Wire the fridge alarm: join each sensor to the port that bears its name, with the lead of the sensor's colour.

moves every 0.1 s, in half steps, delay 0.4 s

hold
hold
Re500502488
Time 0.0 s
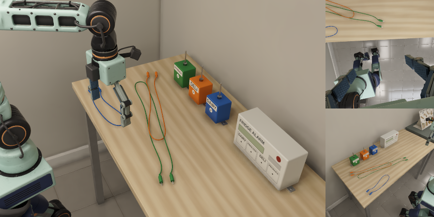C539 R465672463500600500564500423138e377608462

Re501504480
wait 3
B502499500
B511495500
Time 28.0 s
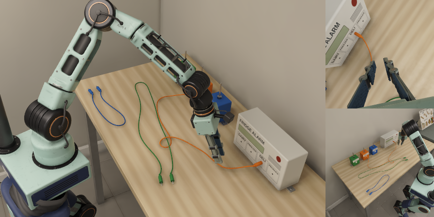C539 R548735485533594490468501405027e454629525

R452502498500536502500e473522541
R452502498500536502500
R454504498500536500500
R454506498498534500500
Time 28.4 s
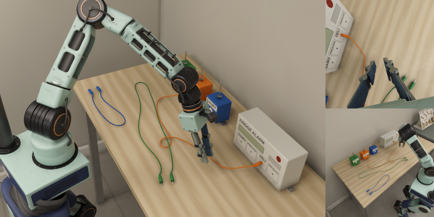C539 R537735485529594481444501417027e447632535

R452508498498534502500
R452510498500536502500
R454512496500536502500
R458518497500536500500
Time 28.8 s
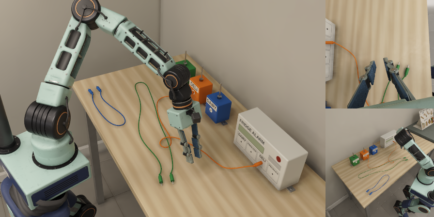C539 R527735485522594475423501436027e441636543

R462526499500536500500
R476532499500530502500
R488534500500522502500
R496522500500512500500
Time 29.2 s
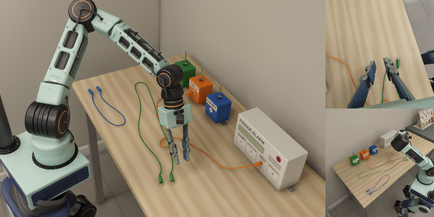C539 R515738484513594469407500462027e436644552

R498506500500504500500
hold
hold
R502518500e508512504
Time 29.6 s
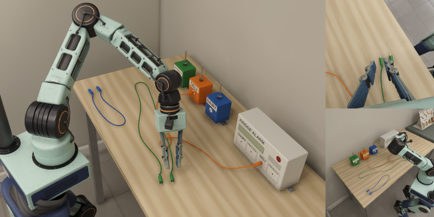C539 R511744484507594467402500481027e438649555

R502536500500502500500e516520507
R500544498e518520507
R500546498500502500500
R500538500
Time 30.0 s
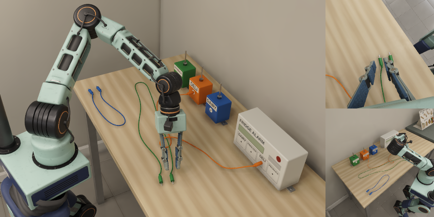C539 R511745484506594466402500482027e439650555

R500526500
R498512500
hold
hold
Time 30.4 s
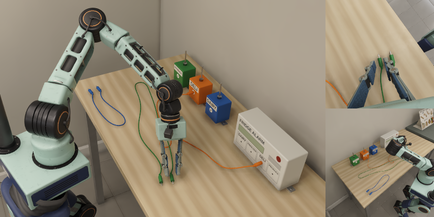C539 R511754483505594466401500484027e443654556

R500500500500500500473
hold
hold
hold
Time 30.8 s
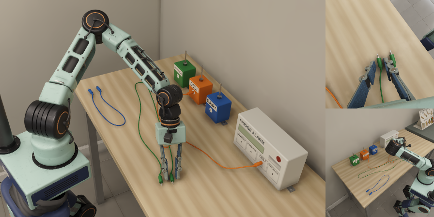C539 R511757483505594466401500484027e444655556

hold
hold
hold
hold
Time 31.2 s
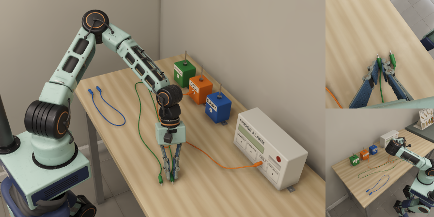C539 R511757483505594466401500484012e444655556

R504474500500492500500
R508450498500482500500
R514446496500472500500
R526454493500466500500
R536464491500464500500e503462470
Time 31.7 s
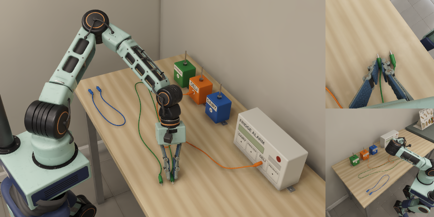C539 R511756483505594466401500483012e443654556

R544472487500462500500e513466466
R549478486500462500500
R550484488500464500500
R550488488500462498500
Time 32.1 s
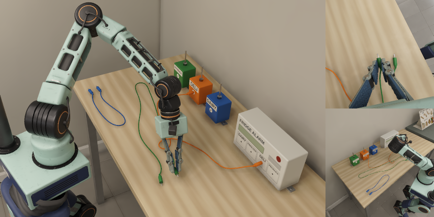C539 R515745482513594469408500462012e441644550

R552492488500462498500
R552494488500462498500
R552496488500462500500
R553498486502462500500
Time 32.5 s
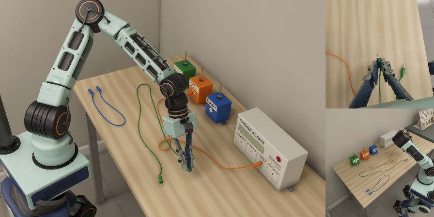C539 R526741480521594473422499437012e446637541

R553500486502462498500e538484447
R552500488500462498500e536490451
R554500488500462498500e538494449
R554502488500462500500e538498449
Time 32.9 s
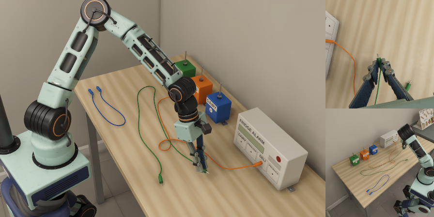C539 R538740477528594481444499417012e454631529

R552502490500462500500e538502449
R552502492502464498500e538508453
R554504492502462498500
R554506494500462498500
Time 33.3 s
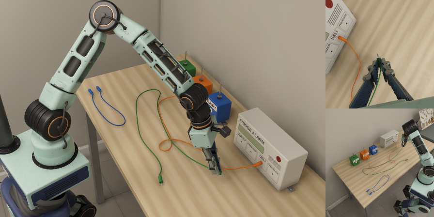C539 R548740474532594489467500406012e460630521

R554508496500464498500
R554510498500462500500
R554512500500462500500
R554514506500462498500
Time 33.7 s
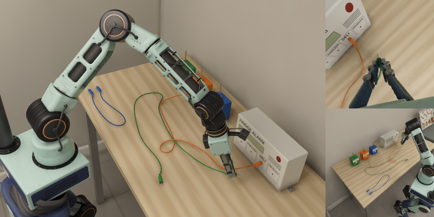C539 R560741472534594499495500400012e469632510

R552516510500464498500
R546520514502472498500
R538520515502482498500
R522510509500492498500
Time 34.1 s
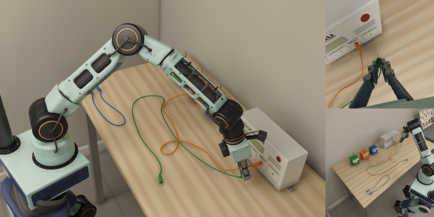C539 R572743472532594508524500403012e479639502

hold
hold
R500500500500500500500
R500500500
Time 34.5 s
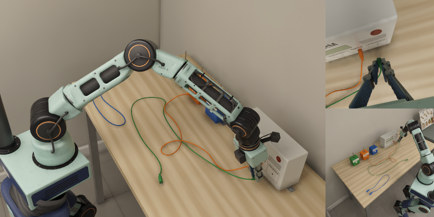C539 R582747474530594516544501410012e487647495

hold
R504498498
R508500498
R510500498
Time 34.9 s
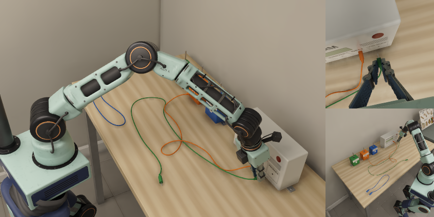C539 R583748475531594516545500411012e487648495

R510500496
R510500496
R510500498
R510498502
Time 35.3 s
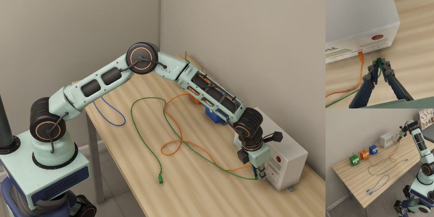C539 R584747475530594516546500411012e488648495

R510498502
R510500502
R510500504
R510500504
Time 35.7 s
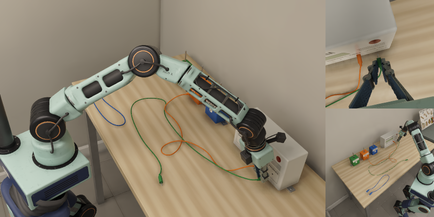C539 R587747474530594516545500411012e489651494

R510500504
R510500504
R510500504
R510500504
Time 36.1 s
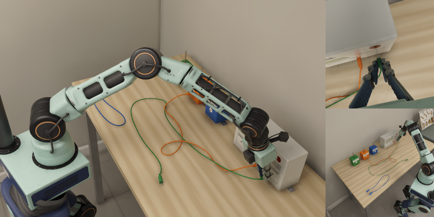C539 R589747475530594516545500411012e490652494

R512500506
R514500506
R516500507
R518500509500500498500
